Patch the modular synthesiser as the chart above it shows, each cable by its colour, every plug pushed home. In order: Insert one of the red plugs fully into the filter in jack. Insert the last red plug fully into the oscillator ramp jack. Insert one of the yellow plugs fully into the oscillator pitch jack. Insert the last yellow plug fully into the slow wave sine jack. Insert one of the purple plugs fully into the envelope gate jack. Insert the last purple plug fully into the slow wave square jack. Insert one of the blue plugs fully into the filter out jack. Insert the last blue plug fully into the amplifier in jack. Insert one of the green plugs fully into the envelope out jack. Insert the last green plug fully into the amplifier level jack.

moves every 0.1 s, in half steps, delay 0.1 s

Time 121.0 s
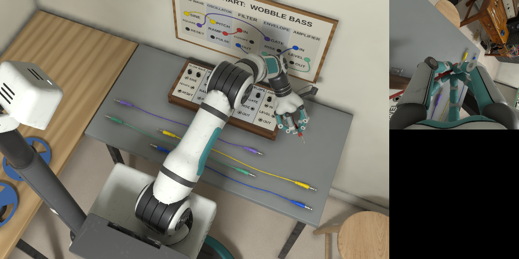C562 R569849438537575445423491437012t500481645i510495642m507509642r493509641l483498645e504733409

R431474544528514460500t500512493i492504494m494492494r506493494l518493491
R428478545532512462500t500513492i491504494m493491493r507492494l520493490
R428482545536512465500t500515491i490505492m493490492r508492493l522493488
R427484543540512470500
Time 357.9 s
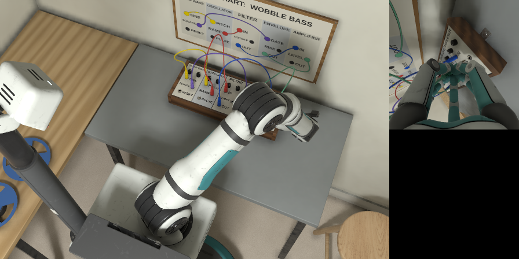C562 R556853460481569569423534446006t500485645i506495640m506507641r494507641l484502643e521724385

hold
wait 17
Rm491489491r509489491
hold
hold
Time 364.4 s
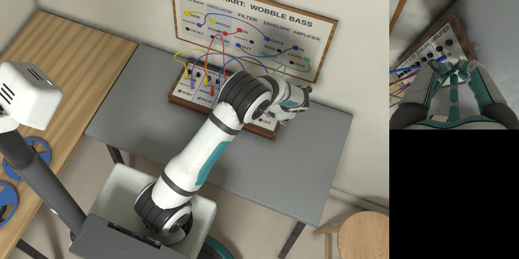C562 R556855462490591540462534414015t500484647i515495647m509513647r491512647l485495647e513721391

Rt500500499i494502500m497495500r504495500
Rt500499499i494502499m496495499r504494499l500500499
Ri498501499m496494499r501499499
Rt500502499i496502498m496495499r503497498l504501498
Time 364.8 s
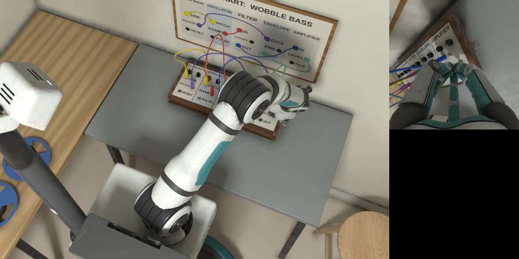C562 R556855462490591540462534414010t500484647i511496648m507509648r493508648l485495648e513721391

Rt500517491i476509483m486481483r516480483l525508484
Rt500530479i461514463m477468462r525467462l541513465
Rt500529479i462514462m477468462
R498500499500498500500t500530477i463515461m479469463r524467460l540512463
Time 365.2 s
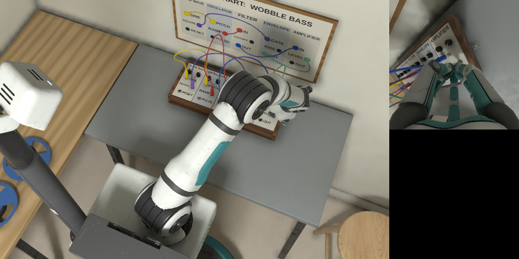C562 R556855461490591540462533414004t500486646i507495646m504506646r495507647l488497646e513721391

R498502501t500533473i460516455m476467457r525465455l543511457
R498510501501500498500t500535470i457516449m475465451r527462448l546511450
R498518501499500496500t500536467i456517445m474465448r528462444l547511446
R497522503497500495500
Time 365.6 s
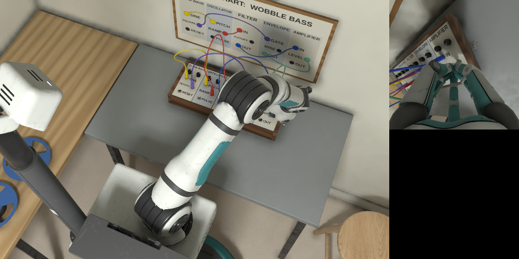C562 R556856461491592539463533413003t500487646i507495646m505505645r495506646l488498646e513721391

R497526503498500493500m473466449r528462443l547511446
R497532503498500493500t500536468i456517444m473465447l547513446
R497538503
R498534501
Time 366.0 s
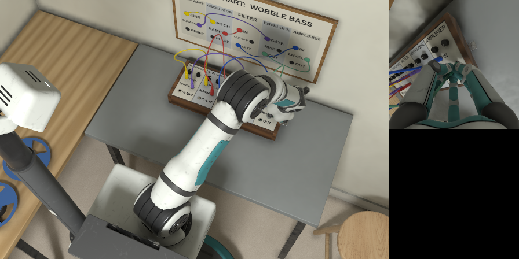C562 R556859461495593537464532412002t500486646i507495646m504504645r495505646l488497646e512722393

R498530501
R498530501
R498528501
R498522501
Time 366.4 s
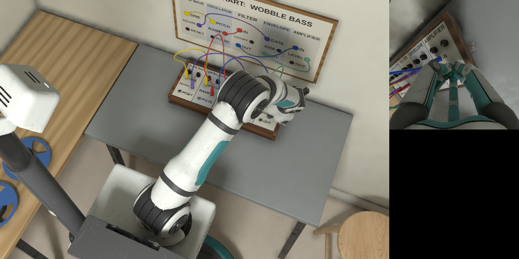C562 R556860461495593537464533413002t500486646i506494646m504504645r494505646l488497646e513723393

R498514501
hold
hold
R499506498500500500500t500529477i463515461m478471463r525468460l540512462
